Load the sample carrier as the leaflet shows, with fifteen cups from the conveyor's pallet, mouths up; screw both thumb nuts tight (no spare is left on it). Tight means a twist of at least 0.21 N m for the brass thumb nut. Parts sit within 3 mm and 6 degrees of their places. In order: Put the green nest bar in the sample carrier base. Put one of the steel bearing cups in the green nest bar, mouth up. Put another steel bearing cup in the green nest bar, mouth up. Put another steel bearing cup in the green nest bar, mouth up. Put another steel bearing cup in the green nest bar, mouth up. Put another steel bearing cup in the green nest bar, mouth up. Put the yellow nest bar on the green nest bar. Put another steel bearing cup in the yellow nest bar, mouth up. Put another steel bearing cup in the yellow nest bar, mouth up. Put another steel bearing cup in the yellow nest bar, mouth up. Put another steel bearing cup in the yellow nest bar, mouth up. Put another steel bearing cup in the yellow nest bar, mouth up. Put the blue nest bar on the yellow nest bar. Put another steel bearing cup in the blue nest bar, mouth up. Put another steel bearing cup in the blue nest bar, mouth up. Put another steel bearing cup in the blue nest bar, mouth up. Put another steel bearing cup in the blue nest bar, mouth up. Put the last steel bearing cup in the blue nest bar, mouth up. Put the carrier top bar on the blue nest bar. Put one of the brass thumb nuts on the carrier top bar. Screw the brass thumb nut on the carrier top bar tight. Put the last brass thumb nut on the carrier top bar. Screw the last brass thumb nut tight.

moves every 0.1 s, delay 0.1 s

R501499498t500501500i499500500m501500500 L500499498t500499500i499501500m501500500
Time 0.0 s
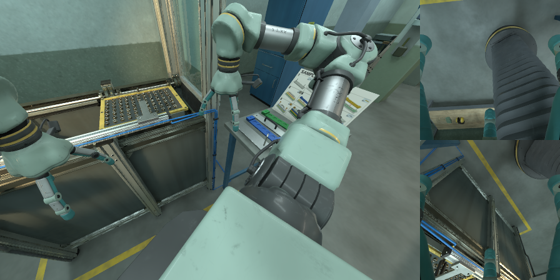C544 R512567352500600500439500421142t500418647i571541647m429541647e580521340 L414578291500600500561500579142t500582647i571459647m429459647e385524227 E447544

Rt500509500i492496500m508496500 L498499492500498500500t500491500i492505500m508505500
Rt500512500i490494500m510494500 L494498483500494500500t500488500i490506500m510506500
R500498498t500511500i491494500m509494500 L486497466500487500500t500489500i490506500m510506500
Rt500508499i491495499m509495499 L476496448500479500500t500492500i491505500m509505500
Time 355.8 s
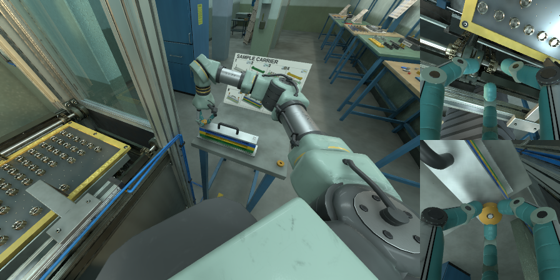C547 R492604377500600500400500499023t500481646i518509646m484510646e555552345 L357573246500600500453500588032t500524647i521488647m480488647e361540180 E473547

hold
Rt501516492i479492489m516484489
Rt500505498i493498498m505495498
Rt500499500i501500500m499500500
Rt500498500i502502500m498501500
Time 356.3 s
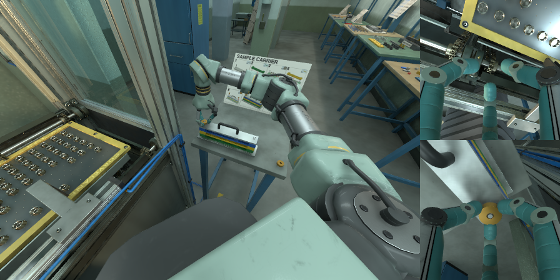C547 R492604378500600500400500498024t500480646i519509646m483510646e555552345 L357573246500600500453500588032t500524647i521488647m480488647e361540180 E473547

Rt500497500i502502500m497501500
Rt500496500i503503500m496502500
Rt500494500i504504500m494503500
hold
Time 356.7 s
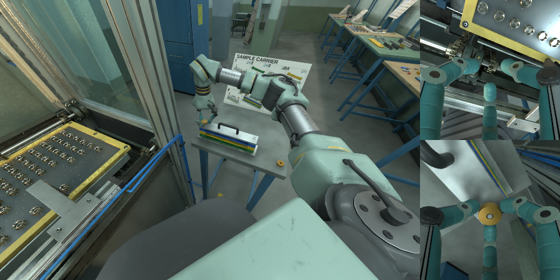C547 R492604378500600500400500498032t500476646i521511646m480512646e555552345 L357573246500600500453500588032t500524647i521488647m480488647e361540180 E473547

Rm497501500
hold
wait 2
R502496499
R502489499
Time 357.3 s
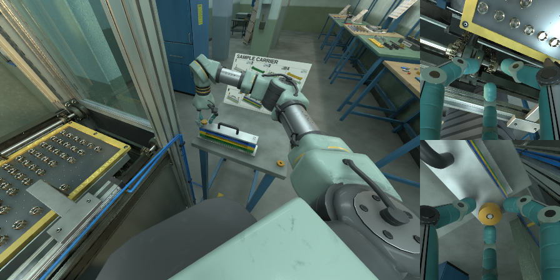C547 R492604378500600500400500498040t500472646i524514646m476514646e555552345 L357573246500600500453500588032t500524647i521488647m480488647e361540180 E473547

R502479499
R505463497500498501500
R512454493500494501500
R532462483500483501500
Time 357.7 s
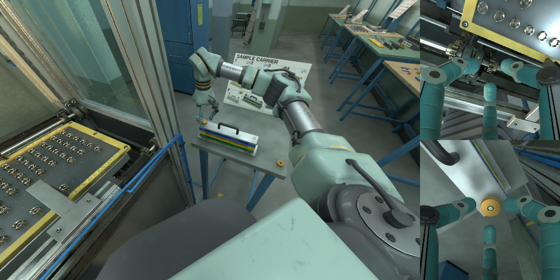C547 R493597377500600500400500497040t500472646i524514646m476514646e555549345 L357573246500600500453500588032t500524647i521488647m480488647e361540180 E473547

R551478472500473500500
R566491464500465500500
R572497461500462500500
R573499460500461500500
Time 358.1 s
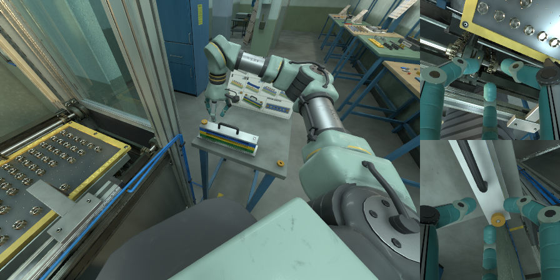C547 R508590369499600501405500469040t500472646i524514646m476514646e570543342 L358573246500600500453500588032t500524647i521488647m480488647e362540180 E473547

R572500459499460499500
R571500459499460499500
R571500459499460499500
R572499459500460500500
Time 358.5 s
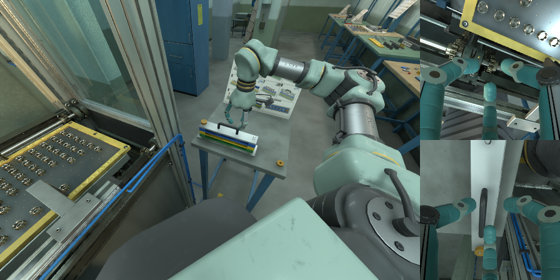C547 R531590356500600501428500431040t500472646i524514646m476514646e593542332 L357573246500600500453500588032t500524647i521488647m480488647e361540180 E473547

R572500459500460500500
R571504460500460500500
R568513461499461500500
R560529465499464500500
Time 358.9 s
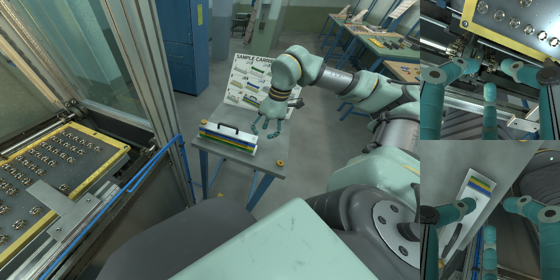C547 R554590344499600501465501406040t500472646i524514646m476514646e614544315 L357573246500600500453500588032t500524647i521488647m480488647e361540181 E473547

R551545470500468499500
R542555476500473499500
R534556480500477499500
R525546485500483500500
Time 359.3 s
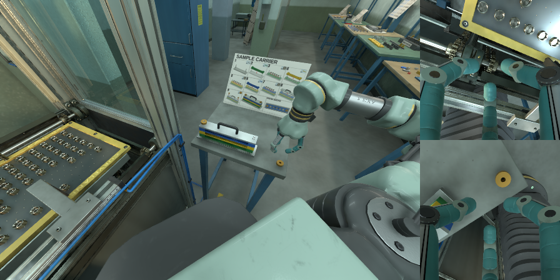C547 R570605335500600500499500400040t500472646i524514646m476514646e627549296 L357573246500600500453500588032t500524647i521488647m480488647e361539181 E473547

R518533489500488500500
R510518493500493500500
R505508496
hold
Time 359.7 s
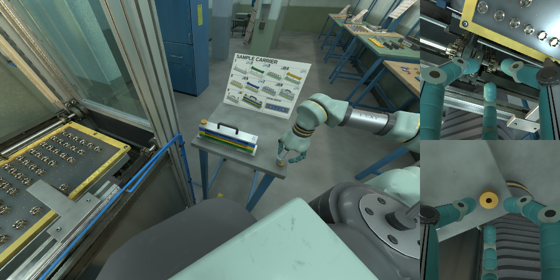C547 R576616331500600500513500401040t500472646i524514646m476514646e631549288 L357573246500600500453500588032t500524647i521488647m480488647e361539181 E473547

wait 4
R500499499
hold
hold
R499503500
R499508501
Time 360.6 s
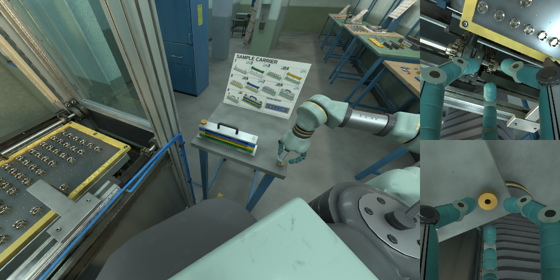C547 R576616331500600500514500401040t500472646i524514646m476514646e631549287 L357573246500600500453500588032t500524647i521488647m480488647e361539181 E473547

R500515502
R500519502
R500519502501500500500e497505504
R500516500
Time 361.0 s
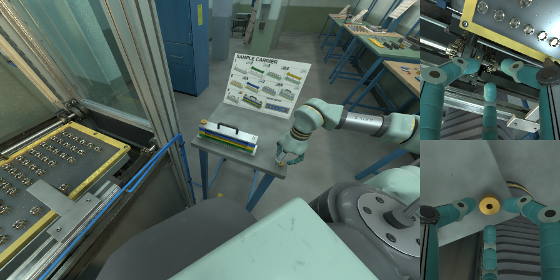C547 R576620332500600500513500401040t500472646i524514646m476514646e630550289 L357573246500600500453500588032t500524647i521488647m480488647e361539181 E473547

R500510500
hold
hold
hold
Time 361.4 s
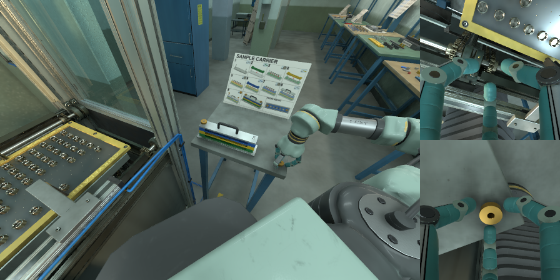C547 R576624332500600500514500401040t500472646i524514646m476514646e630550289 L357572246500600500453500588032t500524647i521488647m480488647e361539181 E473547

hold
Rt500508500i493496500m507496500
Rt500502500i498499500m502499500
Rt500505499i493496498m507496498
Rt500505500i496498500m504498500
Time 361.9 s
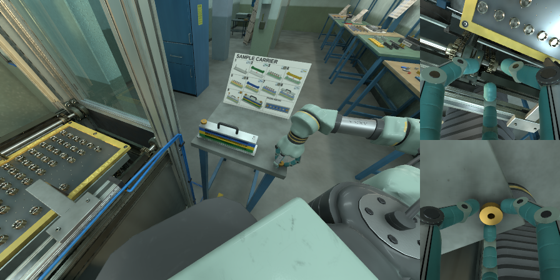C547 R576624332500600500514500401032t500476646i521512646m479512646e630550289 L357572246500600500453500588032t500524647i521488647m480488647e361539181 E473547

Rt500504500
Rt500504501i502501501m498501501
Rt500501499i497499499m503499499
Rt500504497i493496496m507496496
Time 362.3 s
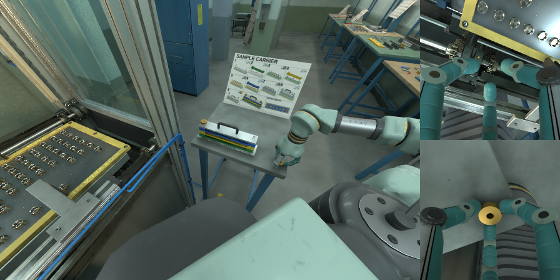C547 R576624332500600501514501401028t500479647i520511647m481511647e630550290 L357572246500600500453500588032t500524647i521488647m480488647e361539181 E473547

Rt500505497i490494495m509495496
Rt500504498i493496496m506497497
hold
hold
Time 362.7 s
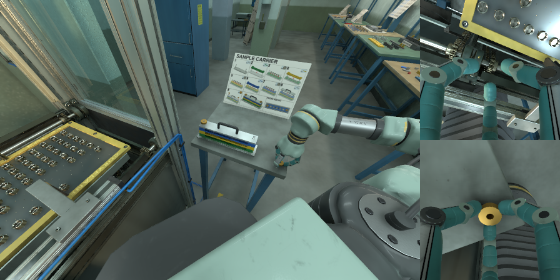C547 R576624332500600500514500401025t500479646i518510645m482510646e630550289 L357572246500600500453500588032t500524647i521488647m480488647e361539181 E473547

R500494499500498500500
R500487499500496500500i493496497
R498477501500486500500t500505498m506497497
R496468503500473500500
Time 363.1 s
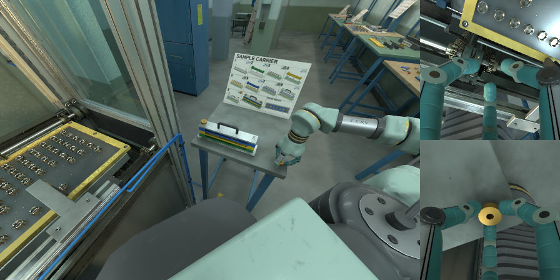C547 R576622332500600500516500401025t500479646i518510645m482510646e630550289 L357572246500600500453500588032t500524647i521488647m480488647e361539181 E473547

R493465505500459500500i492496497m507497497
R490468507500450500500
R489472507500445500500t500506497i491495496m508496497
R489476508499443500500i490495496
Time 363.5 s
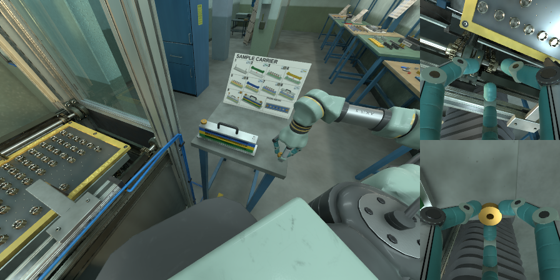C547 R573612334500600500557500418025t500479646i518510645m483510645e629549291 L357572246500600500453500588032t500524647i521488647m480488647e361539181 E473547

R489478508500442500500
R488479508500441500500t500506498
R488479508500441500500
R488479508500442500500
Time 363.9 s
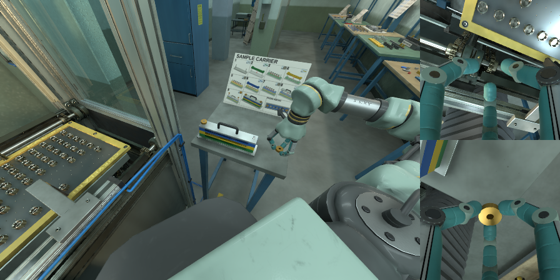C547 R569605337500600500595500469025t500480645i518510645m482510646e627548295 L357572246500600500453500588032t500524647i521488647m480488647e361539181 E473547

R488480509500442500500
R488481509500442501500
R487482510500441501500
R485483511500441500500e487496520
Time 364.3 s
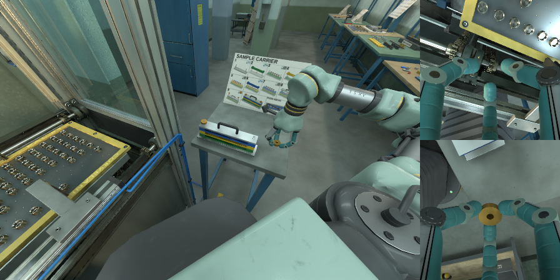C547 R565599340500600500594500533025t500480646i518510645m482510646e624548301 L357572246500600500453500588032t500524647i521488647m480488647e361539181 E473547

R483485512500441500500e485494522 Le501497500
R482487513500442500500
R480490514500442500500
R478492516500442500500
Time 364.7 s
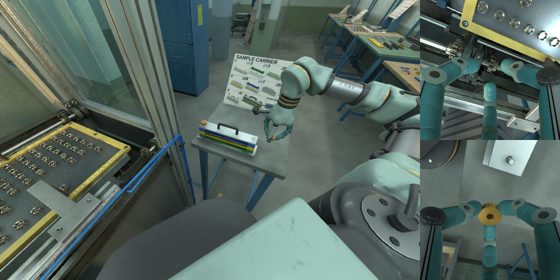C547 R560596344500600500555500584025t500480646i518510645m482510646e620547307 L357573246500600500453500588032t500524647i521488647m480488647e361540181 E473547

R476494517500443500500
R476496518500445500500
R478498516500452500500e480493521
R483499512501463501500
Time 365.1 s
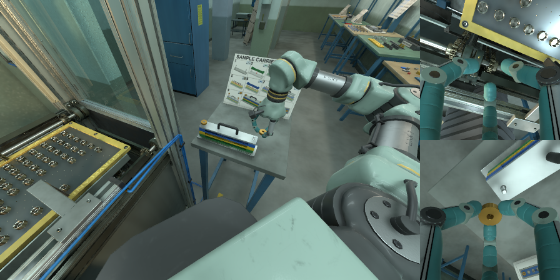C547 R552594350500600499495501600025t500480646i518510645m482510646e614546315 L357573246500600500453500588032t500524647i521488647m480488647e361539181 E473547

R489499507501475501500
hold
R498498501
hold
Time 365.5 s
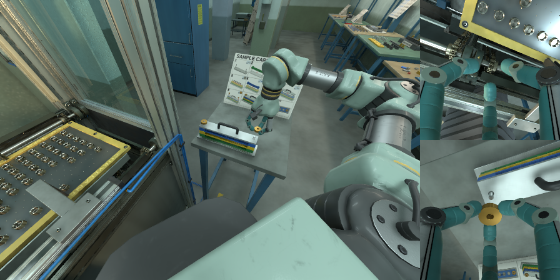C547 R549594353500600500468500595025t500480646i518510645m482510646e610544319 L357572246500600500453500588032t500524647i521488647m480488647e361539181 E473547

hold
hold
R501499499i490494495m508497497
R500501498
R500502498
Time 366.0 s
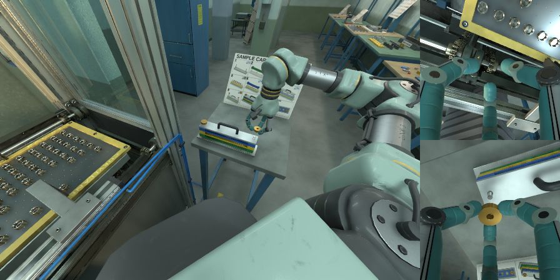C547 R548594353500600500467500594025t500480646i518510645m482510646e610543319 L357573246500600500453500588032t500524647i521488647m480488647e361539181 E473547

R499504497
R499505497
R499505497
R499505498
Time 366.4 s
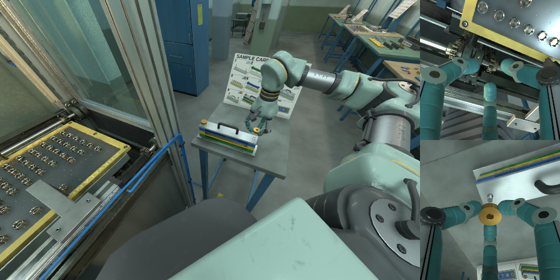C547 R548595352500600500467500594025t500480646i518510645m482510646e610544319 L357572246500600500453500588032t500524647i521488647m480488647e361539181 E473547

R499505498
R500506498
R500506498
R501506499
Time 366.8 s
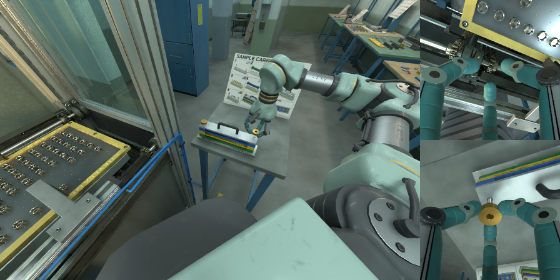C547 R547598352500600500467500594025t500480646i518510645m482510646e610545319 L357573246500600500453500588032t500524647i521488647m480488647e361539181 E473547

R501506499
R501505499
R501505499
R501505499
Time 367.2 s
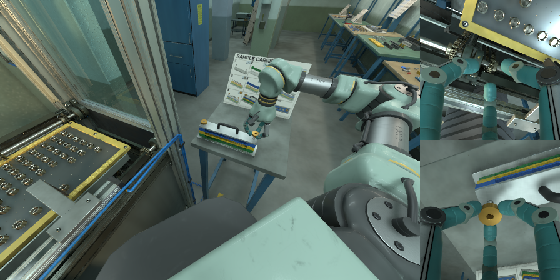C547 R547600352500600500467500594025t500480646i518510645m482510646e610545319 L357572246500600500453500588032t500524647i521488647m480488647e361539181 E473547

R501506499
R500506499
R500506499
R500505499
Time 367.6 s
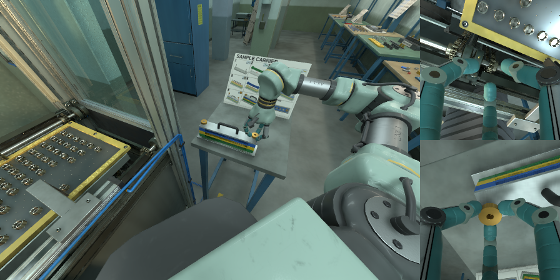C547 R547602352500600500467500594025t500480646i518510645m482510646e610546319 L357572246500600500453500588032t500524647i521488647m480488647e361539181 E473547

hold
hold
hold
R501500499500512500500
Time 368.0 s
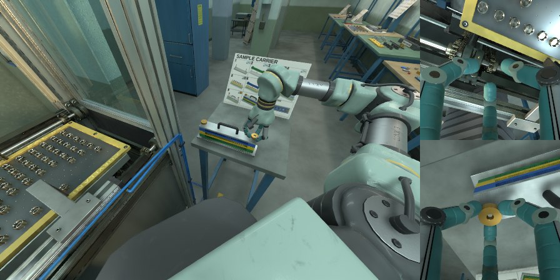C547 R547603352500600500467500594025t500480645i518510645m482510646e610547319 L357573246500600500453500588032t500524647i521488647m480488647e361539181 E473547

R501500499499526500500t500505498i491495496m507498498
R501500499499546500500m506498498
R501499499500561499500i491496496m505497498
R501499499500571499500t500504498
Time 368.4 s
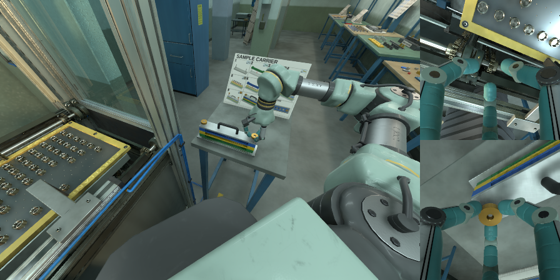C547 R547603352500600500498500600025t500480645i518509645m483511646e610547319 L357573246500600500453500588032t500524647i521488647m480488647e361539181 E473547

R501500499500576499500m504497498
R501500499500578500500
R501500499500578500500i491497497
R501499499500578500500m504497499
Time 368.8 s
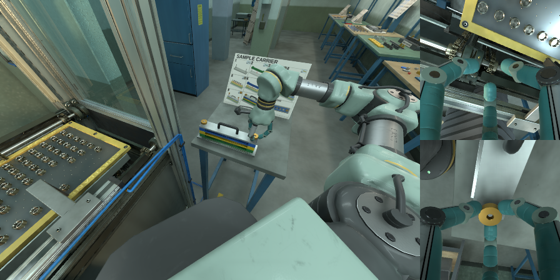C547 R547603352500600500573500568025t500480645i518509645m483511646e610549320 L357573246500600500453500588032t500524647i521488647m480488647e361539181 E473547

R501499499500578500500
R501499499500579499500i491497496
R501500499500579499500
R501500499500579499500
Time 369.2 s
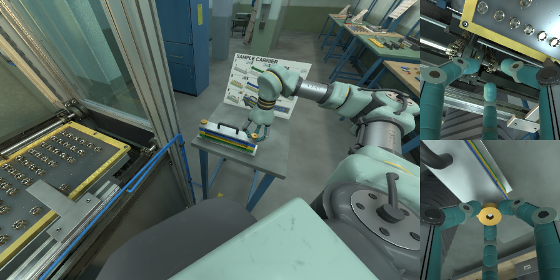C547 R547603352500600499599500488025t500479645i518510646m482510646e610550320 L357573246500600500453500588032t500524647i521488647m480488647e361539181 E473547

R501500499501578499500e498503502
R501500499501578500500
R501500499501578500500
R501499499500579500500
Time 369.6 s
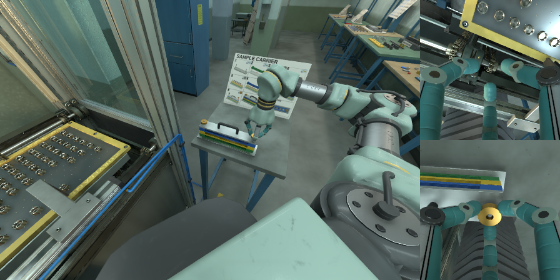C547 R548603352500600500555500416025t500479645i518510645m482510646e609552320 L357572246500600500453500588032t500524647i521488647m480488647e361539181 E473547

R501499499500579500500
R501500499500579499500
R501500499500578499500
R500500499500578499500
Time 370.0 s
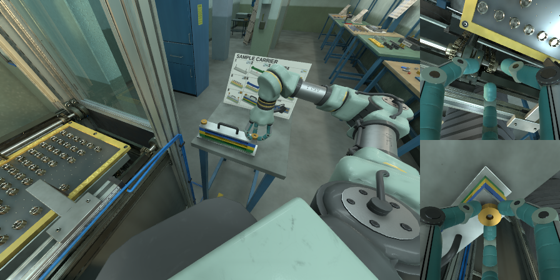C547 R548603352500600500470500405025t500479645i517510645m482510646e609554320 L357572246500600500453500588032t500524647i521488647m480488647e361539181 E473547

R501500499500578500500
R501500499500579500500
R501499499500579500500
R501499499500579499500
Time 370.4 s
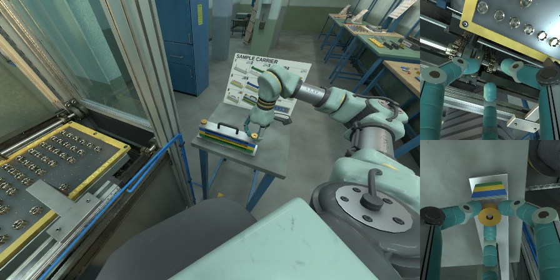C547 R547603352500600500408500461025t500479645i517510645m482511646e609556320 L357572246500600500453500588032t500524647i521488647m480488647e361539181 E473547

R501499499500578499500
R501500500500578499500
R501500499500574500500
R501500499500554500500
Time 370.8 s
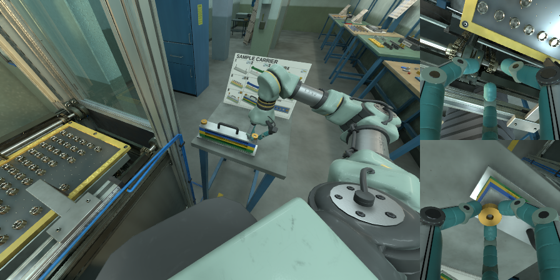C547 R547603352501600500411501546025t500480645i518510645m482511646e608559320 L357572246500600500453500588032t500524647i521488647m480488647e361539181 E473547

R501499499500531500500
hold
Rt501502499i493498497m503497498
Rt500501500i494499498m502497499
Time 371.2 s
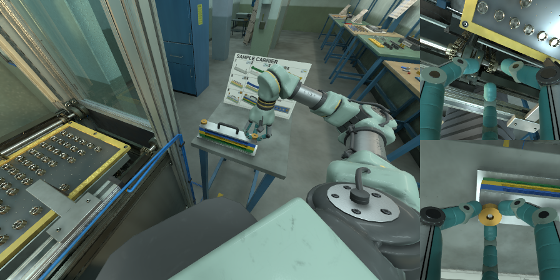C547 R547603352500600500434500575025t500480645i518510645m482511646e608561320 L357572246500600500453500588032t500524647i521488647m480488647e361539181 E473547

hold
R501500499i497499499m501499500
R501500499500498500500t500501500i500499500m501500500
R501500499500490500500t500499500i501500500m499501500
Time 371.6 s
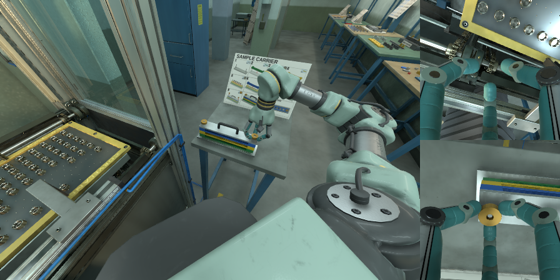C547 R547603352500600500434501575026t500479646i518510645m481511646e608561320 L357572246500600500453500588032t500524647i521488647m480488647e361539181 E473547

R501500500500477500500i501501500
R501500500500461501500i501500500
R501499500500446501500
R501498499500435501500
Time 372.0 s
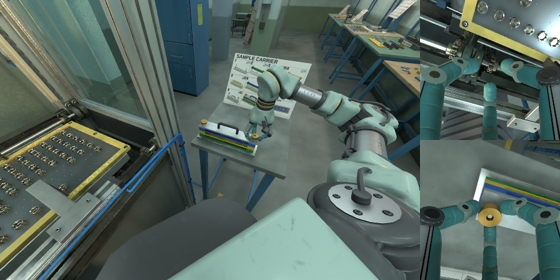C547 R547604352500600499416500554029t500478646i519511646m480511647e608560320 L357572246500600500453500588032t500524647i521488647m480488647e361539181 E473547

R501498499500429500500
R501499499500427500500
R501499499500426500500
R500499499500426501500
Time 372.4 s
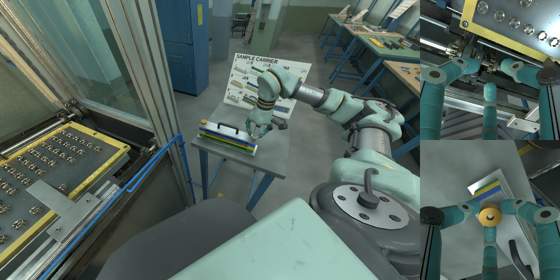C547 R548604352501600500402500479029t500478646i520511646m480512646e609557320 L357572246500600500453500588032t500524647i521488647m480488647e361539181 E473547

R500499499500425501500
R501499499500425501500
R501498499500425501500
R501498499500426500500
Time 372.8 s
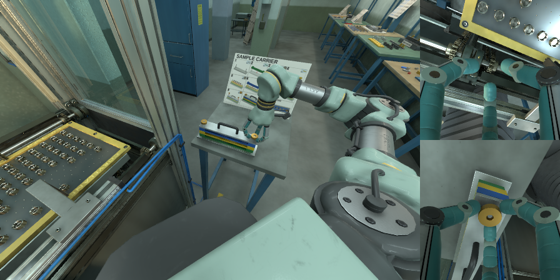C547 R547604352500600500450500413029t500478646i520511646m480512646e609555320 L357572246500600500453500588032t500524647i521488647m480488647e361539181 E473547

R501499499500426500500
R501499499500426500500
R500499499500426501500
R500499499500425501500
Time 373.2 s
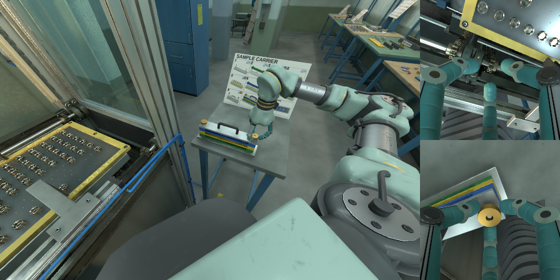C547 R548604352501600500530499405029t500478646i520511646m480512647e609553320 L357572246500600500453500588032t500524647i521488647m480488647e361539181 E473547

R500499499500425501500
R501499499500425501500
R501499499500426500500
R501499499500426500500t500501499e500492501
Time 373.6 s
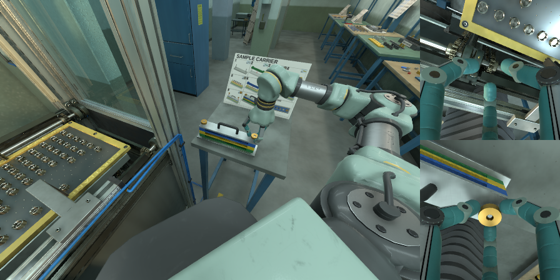C547 R547604352500600500591500458029t500478646i520511646m480512647e609552320 L357572246500600500453500588032t500524647i521488647m480488647e361539181 E473547

R501499499500426500500
R501498499500425501500
R501499499500426501500
R501499499500426501500
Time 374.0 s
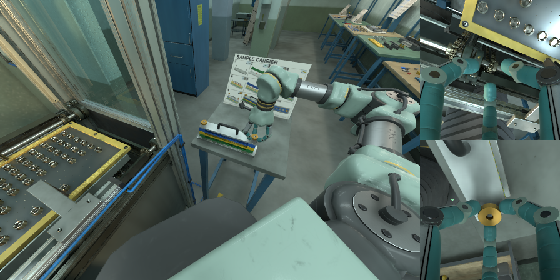C547 R547604352500600500592500539029t500478645i520511646m480512647e610550320 L357573246500600500453500588032t500524647i521488647m480488647e361540180 E473547

R501499499500426500500
R501499499500425500500
R500499499500425500500
R500499499500438500500t500501500
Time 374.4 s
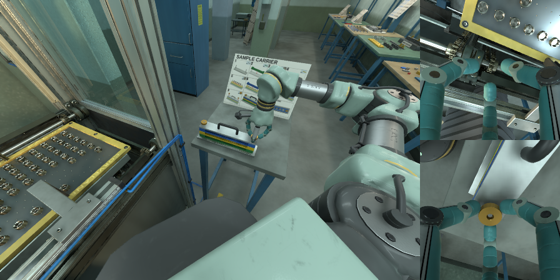C547 R548604352500600500534500594029t500478645i520511646m480512646e610549319 L357573246500600500453500588032t500524647i521488647m480488647e361540180 E473547

R501498499500460500500
hold
hold
hold
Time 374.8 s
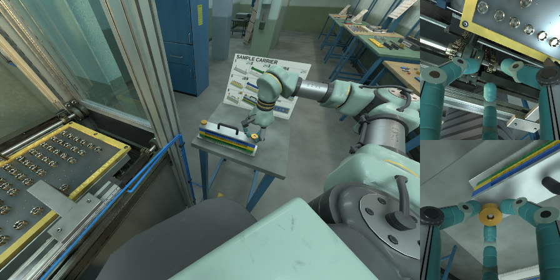C547 R548604352500600500490500599029t500478645i520511646m480512647e610548319 L357573246500600500453500588032t500524647i521488647m480488647e361540180 E473547

Ri499500499
Rt500501501i501501501m503498500
R500499499500503501500t500502501m504498500
R500499499500509501500t500502501i502501501m504498500
R500499500500520501500t500499500i499500500m501499499
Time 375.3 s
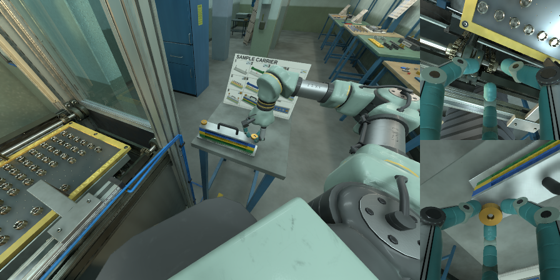C547 R548604352500600500490500600028t500479646i521512647m482511647e610548319 L357573246500600500453500588032t500524647i521488647m480488647e361540181 E473547

R500499500500533500500t500502499i495497498m505497497
R500499500500549500500t500504498i494496498m506496497
R500499499500561500500i494497498
R500498499500570500500i496498498m504496498
